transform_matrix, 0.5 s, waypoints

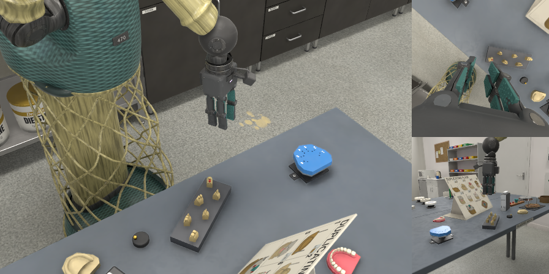R 643 -47 1185, 6 2 -100, 19 -98 0, 31. Base. Camera 1196 -724 1951, -48 54 -69, 75 67 0
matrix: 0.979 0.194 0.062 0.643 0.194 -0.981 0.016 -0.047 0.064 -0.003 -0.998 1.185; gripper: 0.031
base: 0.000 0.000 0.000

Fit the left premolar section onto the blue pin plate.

matrix: 0.707 0.701 0.097 0.656 0.693 -0.714 0.105 -0.087 0.143 -0.007 -0.990 1.126; gripper: 0.025
